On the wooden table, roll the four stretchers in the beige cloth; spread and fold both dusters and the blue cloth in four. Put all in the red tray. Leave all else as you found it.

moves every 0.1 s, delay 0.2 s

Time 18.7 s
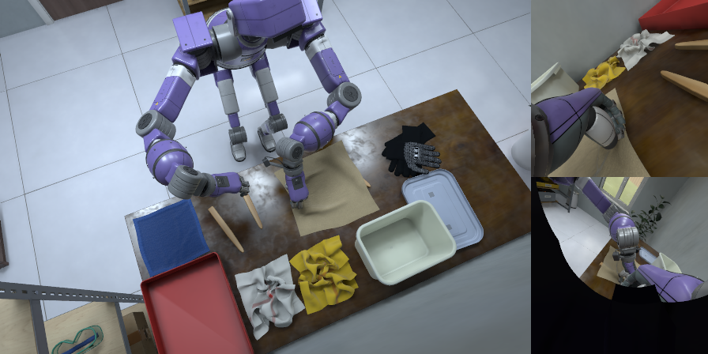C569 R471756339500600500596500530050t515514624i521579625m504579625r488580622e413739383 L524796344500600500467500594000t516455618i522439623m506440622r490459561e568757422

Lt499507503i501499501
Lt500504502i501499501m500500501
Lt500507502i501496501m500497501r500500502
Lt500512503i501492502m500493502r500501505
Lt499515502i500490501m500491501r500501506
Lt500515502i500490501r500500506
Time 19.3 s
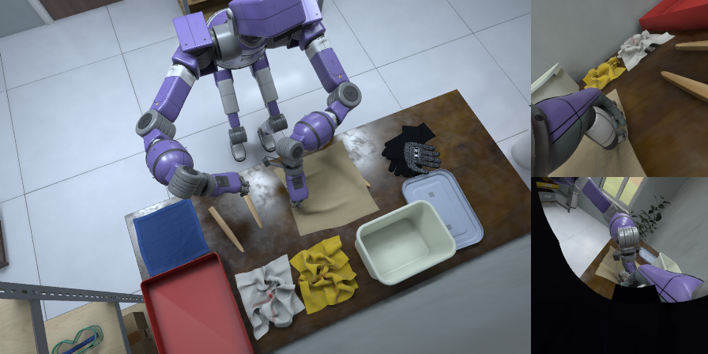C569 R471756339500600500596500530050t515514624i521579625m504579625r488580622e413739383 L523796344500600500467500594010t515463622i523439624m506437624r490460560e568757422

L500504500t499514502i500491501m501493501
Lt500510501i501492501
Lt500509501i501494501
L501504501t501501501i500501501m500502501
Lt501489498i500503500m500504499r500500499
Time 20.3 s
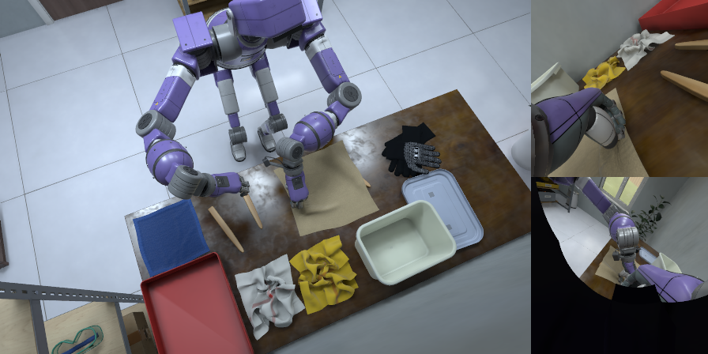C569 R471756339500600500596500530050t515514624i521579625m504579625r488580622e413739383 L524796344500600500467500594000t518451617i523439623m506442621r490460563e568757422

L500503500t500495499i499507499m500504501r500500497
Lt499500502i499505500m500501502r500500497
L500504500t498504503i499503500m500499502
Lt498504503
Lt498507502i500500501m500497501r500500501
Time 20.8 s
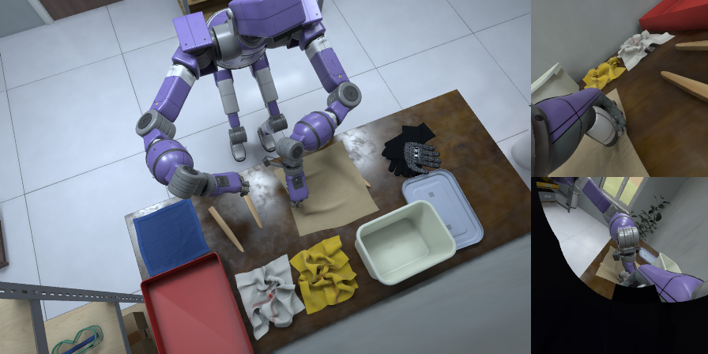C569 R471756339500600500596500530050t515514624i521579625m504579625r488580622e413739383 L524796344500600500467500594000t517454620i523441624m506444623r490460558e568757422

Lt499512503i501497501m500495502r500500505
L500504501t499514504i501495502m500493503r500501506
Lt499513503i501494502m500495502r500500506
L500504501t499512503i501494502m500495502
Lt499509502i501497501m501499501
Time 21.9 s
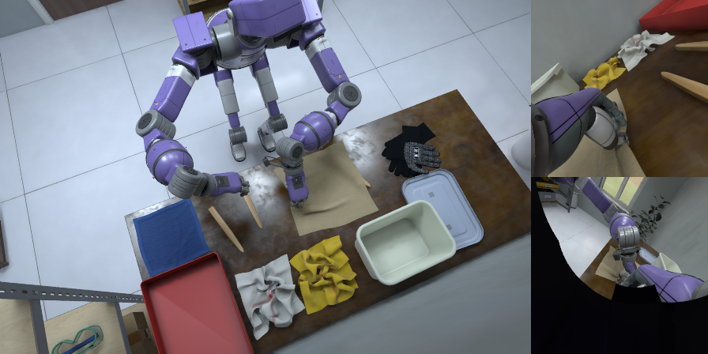C569 R471756339500600500596500530050t515514624i521579625m504579625r488580622e413739383 L523796344500600500467500594000t516457622i523444624m506444623r490460565e567757422

Lt504472483i498513494m499515492r500500497
L500502500i497514494m500515492r500500497
L500503500m503513493r500500497
Lt504480488i498514494m503506497r500500497
Lt503483491i500514495m501506498
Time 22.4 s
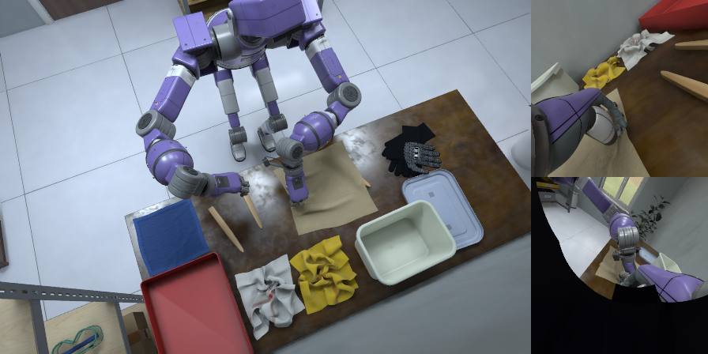C569 R471756339500600500596500530050t515514624i521579625m504579625r488580622e413739383 L523796344500600500467500594000t515449619i521445624m504451620r490460560e567757422

Lt503477486i498517492m499509496r500499498
Lt503474484i495517492m499511495
Lt504473483i495517492m500511494
Lr499499499
Lt504473482i496518492
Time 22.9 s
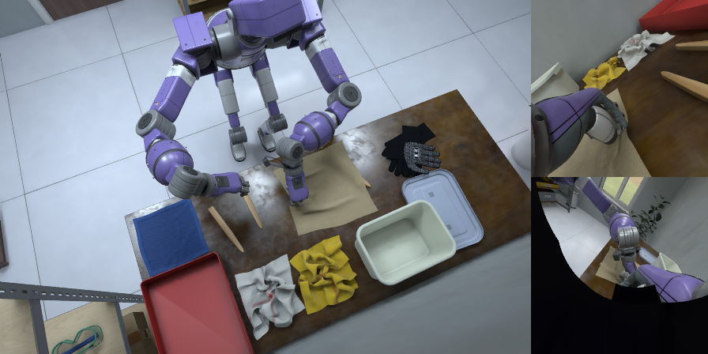C569 R471756339500600500596500530050t515514624i521579625m504579625r488580622e413739383 L523796344500600500467500594000t516449620i523446624m505452621r490459557e568757422

Li499521491r500499499
L501504500i498521490r500499499
Lt504472481m499512493
hold
Li495518491
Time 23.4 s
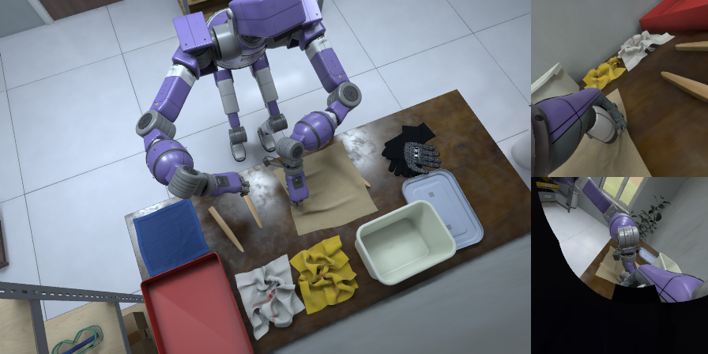C569 R471756339500600500596500530050t515514624i521579625m504579625r488580622e413739383 L524796344500600500467500594000t517450620i524446624m505452621r490457556e568757422

hold
L500502501t504471481
L501498501
L503493501i495520490
L504485501
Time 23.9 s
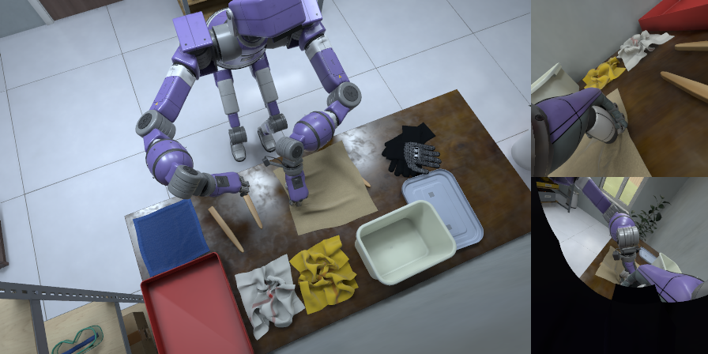C569 R471756339500600500596500530050t515514624i521579625m504579625r488580622e413739383 L523796344500600500467500594000t517450620i524446625m506452621r490457555e568757422

L505481502
L507481503i494519491
L509481503i494518491
L511482503
L511483504
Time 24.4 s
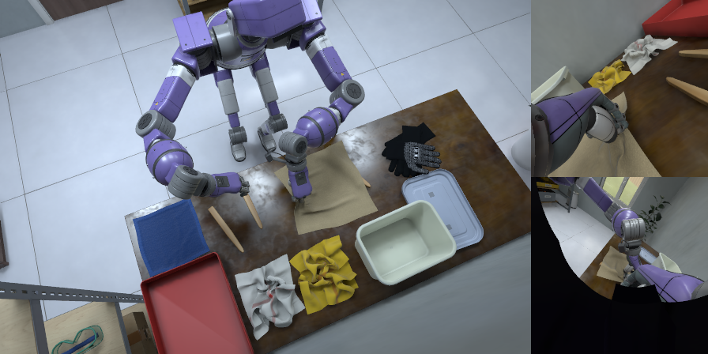C569 R471756339500600500596500530050t515514624i521579625m504579625r488580622e413739383 L527787345500600500467500594000t517449620i525448624m506452621r490457555e570753423

L513484505
L514486505
L512490504t504479485m499506497
L509493502
hold
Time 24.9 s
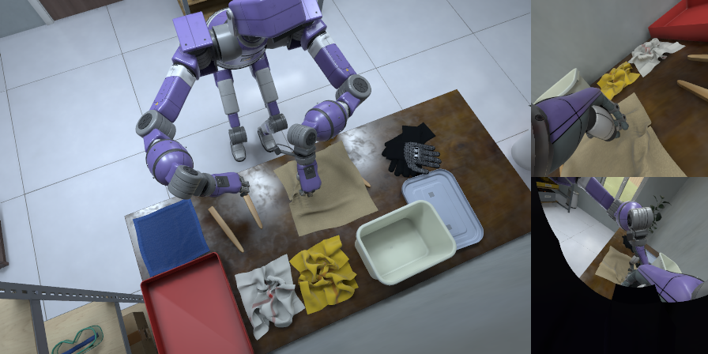C569 R471756339500600500596500530050t515514624i521579625m504579625r488580622e413739383 L534779348500600500467500594000t517443617i525451623m505458618r490457555e575750425

Li494514493
hold
L500500500t502483489i495510495m499505498
Lt501495498i497499501m500496502r500502503
Lt499522508i501476506m501477508r500506523
Lt498554510i502457504m501452510r499485556
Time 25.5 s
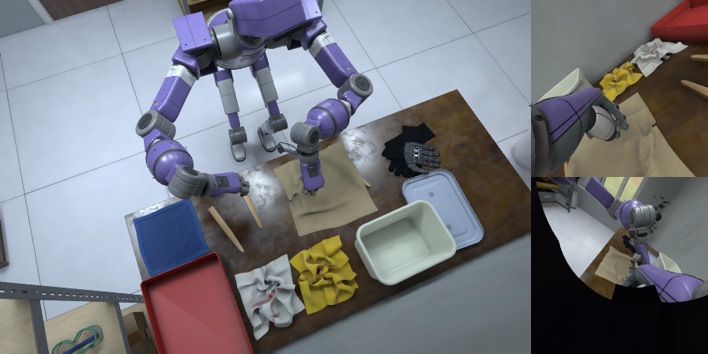C569 R471756339500600500596500530050t515514624i521579625m504579625r488580622e413739383 L534779348500600500467500594000t516443617i524449624m505458618r490458556e576750425

Lt496564507i499452500m500439508r498450562
Lt499551499i497469496m497459501r498437540
Lt501527495i496484495
Lm498492498
Lt500504499i499495498r500488498
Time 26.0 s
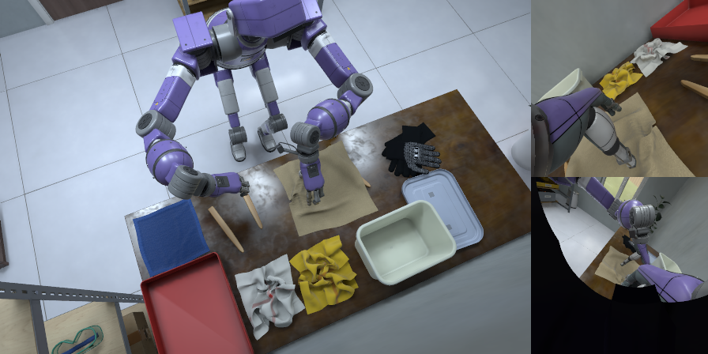C569 R471756339500600500596500530050t515514624i521579625m504579625r488580622e413739383 L534779348500600500467500594095t515508624i523399626m504398626r488405624e576750425

Lt500501500
Lt500498501i499497499m501501500r500496499
L498502499
L496505498500501499500t500497501i499500500m501504500r500502500
L493509497500501497500t500496501m500502500r500503500
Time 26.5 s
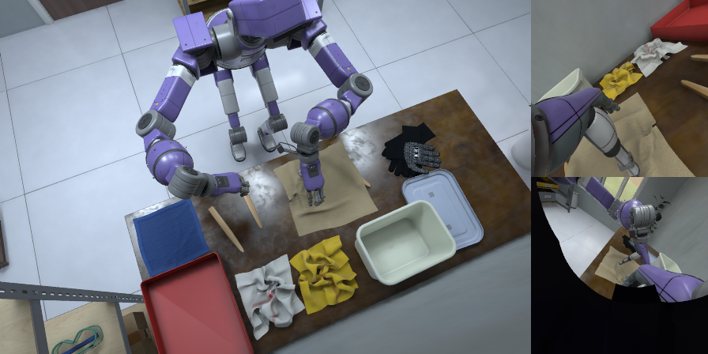C569 R471756339500600500596500530050t515514624i521579625m504579625r488580622e413739383 L534779348500600500467500594096t515512623i521398625m504395625r488395622e575750425

L492511496500501497500t500484504i500508502m500505501r500505500
L491511496501501497500t500497501i500502500
L491511496501501497500t500495501i500499500m500502500r500504500
L491511496500501497500t500484501i500503500m500505500
L491511496500502497500t500501499i500496499m500503500r500504500
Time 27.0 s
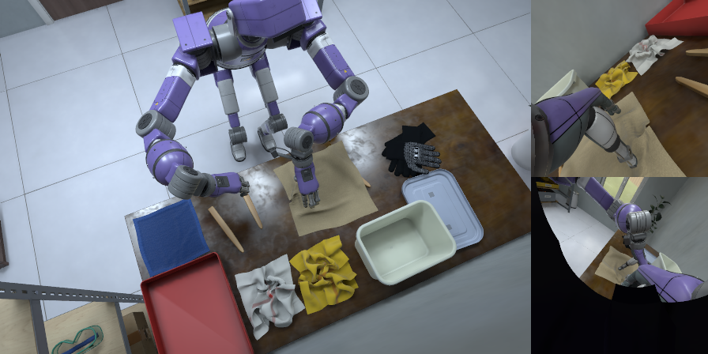C569 R471756339500600500596500530050t515514624i521579625m504579625r488580622e413739383 L530785345506600501469501595085t515502626i521403627m504400626r488401622e571751423

L491511496500502497500t500504498i500502498m500504500r500505500
L491511496500501496500t500507498i501500498m500504500
L491511496501501497500t500500499i501505498m500504500r500505500
L491511496501501497500t500497500i500501499m500505500r500504500
L493509497500501497500t500496500i500503500m500504500
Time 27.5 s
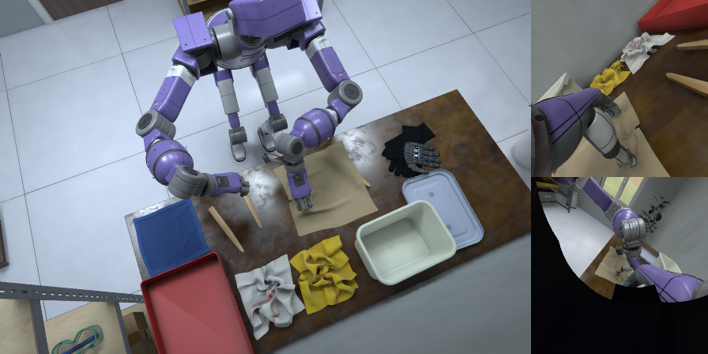C569 R471756339500600500596500530050t515514624i521579625m504579625r488580622e413739383 L526790344511599502471501596078t515501625i521408626m504406626r488407622e566753420

L495506498m500500499
L498503499t500485500i500510500m500503499
Lt500499500i500501500m500501500
Lt500493500i500503500m500504500
Lt500506500i500495500m500500501
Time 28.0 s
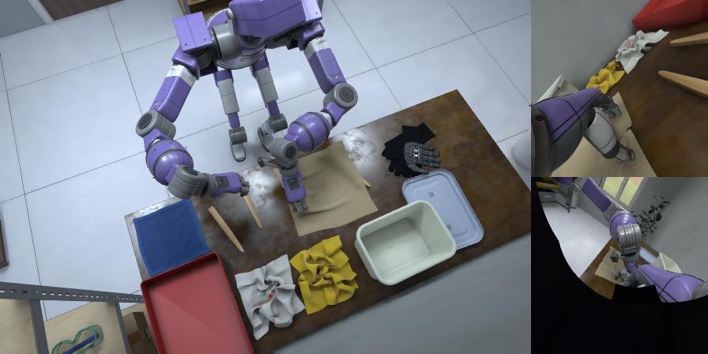C569 R471756339500600500596500530050t515514624i521579625m504579625r488580622e413739383 L524793343514599502472502596062t515490625i521415626m504411625r488410622e563754419

hold
L500501500m500499500
L500503500
L500504500
L500505500
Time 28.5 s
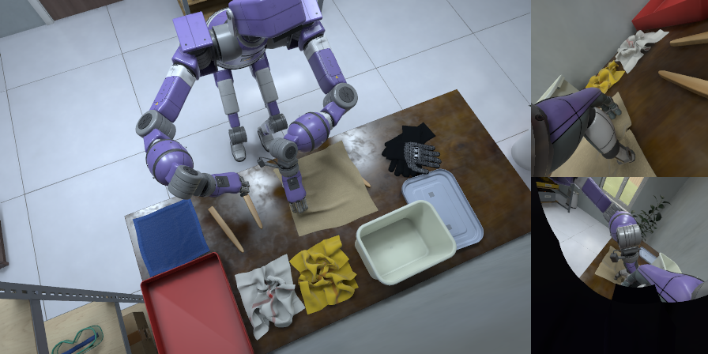C569 R471756339500600500596500530050t515514624i521579625m504579625r488580622e413739383 L524793343514599502472502596070t515495625i521411626m504411625r488410622e563754419

L500504500
L500504500
L500504500
L500505500
L500500500
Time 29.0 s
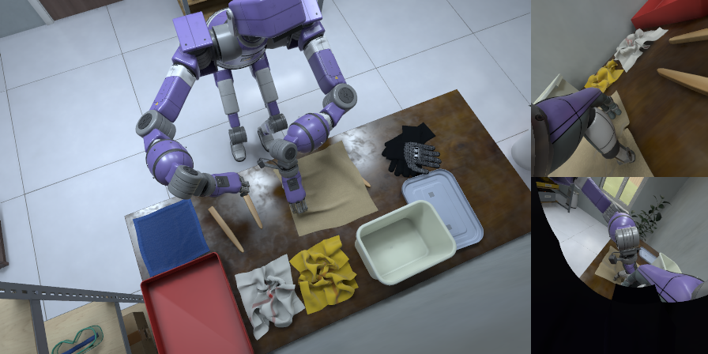C569 R471756339500600500596500530050t515514624i521579625m504579625r488580622e413739383 L524795343514599501472503596070t515496625i521411626m504411625r488410621e563755419

Lr500501500
hold
hold
hold
hold
hold
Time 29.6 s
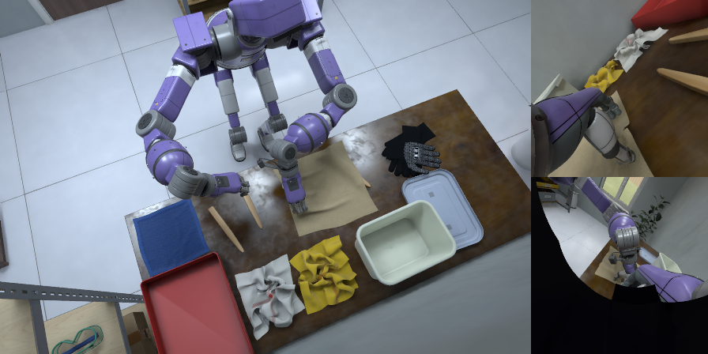C569 R471756339500600500596500530050t515514624i521579625m504579625r488580622e413739383 L524795343514599502472502596070t515496625i521411626m504411625r488410621e563755419

L500502500r500500501
L500503500
L500504500
L500504501501500500500
hold
L501504500t500498500i500503500m500502500r500503500
L501504500i500501500m500501500r500506500
Lt500501500m500502500r500501500
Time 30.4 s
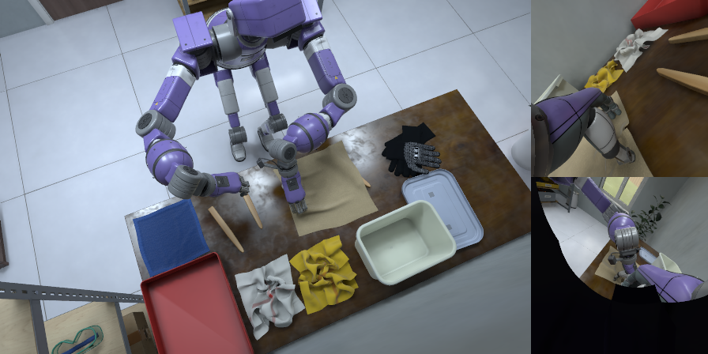C569 R471756339500600500596500530050t515514624i521579625m504579625r488580622e413739383 L523795343514599501472503596069t515495625i521411626m504411625r488410622e563756419

Lt500501500i500501500m500501500r500504500
Lt500494500i500504500m500502500r500507500
Lt500498500i500501500m500501500r500502500
Lt500497500i500502500m500502500r500506501
L501504501t500501499i500499500m500499500r500501501
Lt500499500i500501500m500502500r500503501
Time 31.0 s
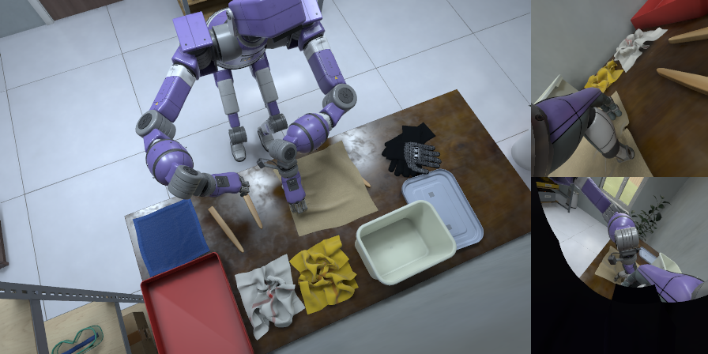C569 R471756339500600500596500530050t515514624i521579625m504579625r488580622e413739383 L523795342515599501473503596062t515492625i521415626m504415625r488412621e563756419

Lt500498500i500502500r500508500
Lt500499500i500501500r500502500
Lt500496500i500502500r500507500
Lt500500499m500502500r500502501
Lt500498500m500501500r500508501
Lt500491499i500505499m500504499r500509501
Lt501484498i500509499m500506499r500510500
Li500509499r500502500
Lt500489499i500508500m500506500r500502500
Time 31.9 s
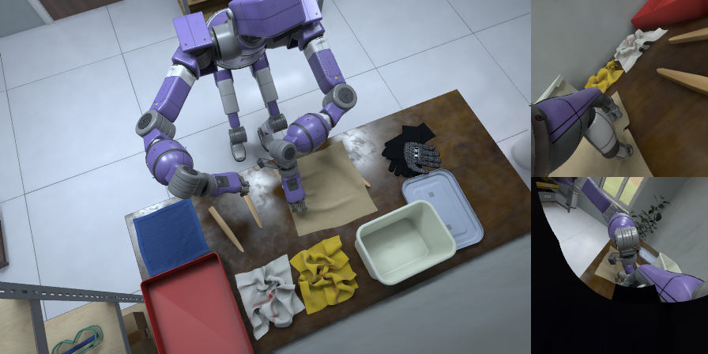C569 R471756339500600500596500530050t515514624i521579625m504579625r488580622e413739383 L524795342515599501473503596045t516481624i521422625m504420625r488416622e563756419

Lt500492499i500507500m500506500r500502500
Lt500497500i500504500m500505500r500502500
Lt500499500i500503500m500505500r500501500
Lt499502501i500501500
hold
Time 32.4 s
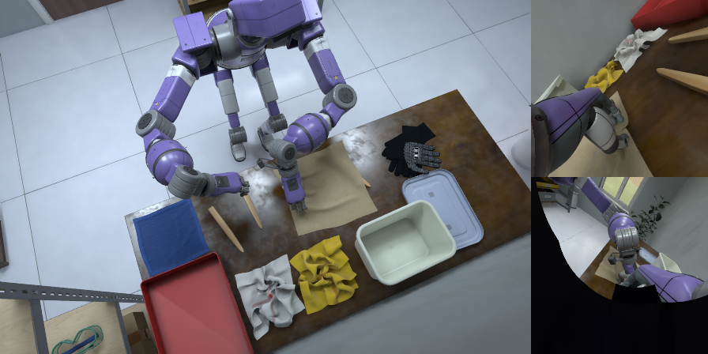C569 R471756339500600500596500530050t515514624i521579625m504579625r488580622e413739383 L524795342515599501473503596025t516470622i521431625m504428624r488416621e563756419

Lt499502501m500501500
Lt500497500i500503500m500502500
Lt501491498i500506499m500504500r500502501
Lt501487496i500508498m500505499r500503501
Lt501489497i500507498m500505499
Lm500504499
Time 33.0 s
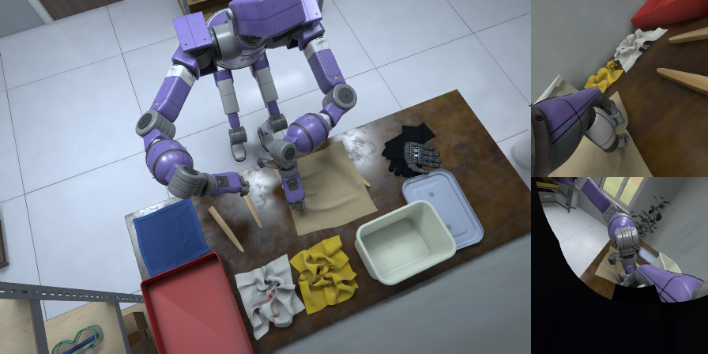C569 R471756339500600500596500530050t515514624i521579625m504579625r488580622e413739383 L524795342515599501473503596013t516464622i521437624m504434624r488416621e563756419

Li500503500m500503500
Lt500498500m500502500
Lt500498500i500502500m500502500
Lt500497500i500502500m500503500
Li500502500
Lt500497499i500503500m500502500
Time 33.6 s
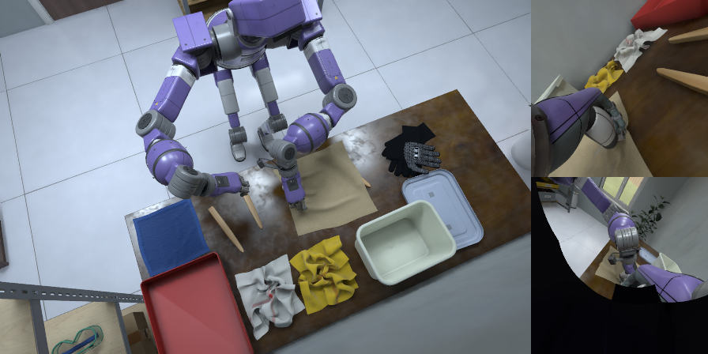C569 R471756339500600500596500530050t515514624i521579625m504579625r488580622e413739383 L523795342515599501473503596000t517456620i521443623m504440624r488416621e563756419

Lt500497499i500504499m500502500
Lt500496499m500502500
Lm500502500
hold
Lt500496499i499504499m500502500
hold
Li500505499
Lt501495498m500501499
Li500506498
Lm500501500
L501503501
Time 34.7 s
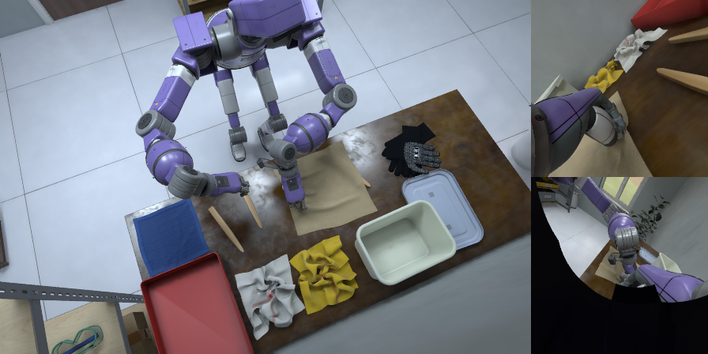C569 R471756339500600500596500530050t515514624i521579625m504579625r488580622e413739383 L523795342515599501473503596000t516455621i521445624m505446623r488416621e563756419

L501502501501499502500
L501500501500499504500
L502499502499498505500t500496499i500505499
L502497502499498505500t500497499i500504499r499503500
L502495501499498505500t500502501i500501500m500497501r499510501
L501494501499498505500t499511503i500494501m500493502r500515500
L501495501499498505500t499514503i500492501m499491502r500515500
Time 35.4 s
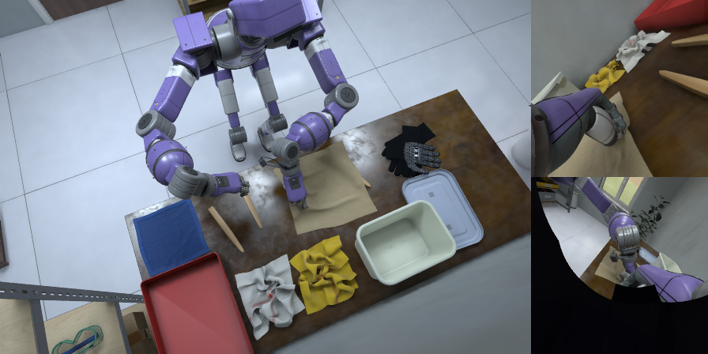C569 R471756339500600500596500530050t515514624i521579625m504579625r488580622e413739383 L524794343508600500470503595000t516455621i521445624m505446623r488419622e566756421

L501495501499498504500
L501496501499499503500t500507501i500495500m500496500r500503500
L501498501499499502500
hold
hold
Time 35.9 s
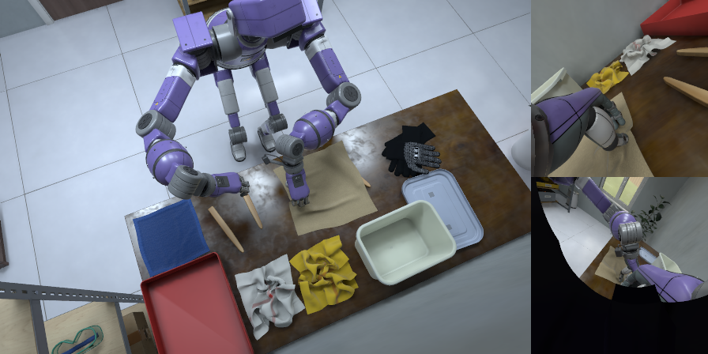C569 R471756339500600500596500530050t515514624i521579625m504579625r488580622e413739383 L524791344501600498467502594018t515470624i521437625m504436625r487435622e568757422

hold
Lt500501500i500499501
Lt500509502i500489503m500494502r500504498
Lt500523502i501478503m500481503r501518486
Lt500534499i502467499m501469501r502524468
Lt500532497i502470496m502469499r502519452
Lm502477497
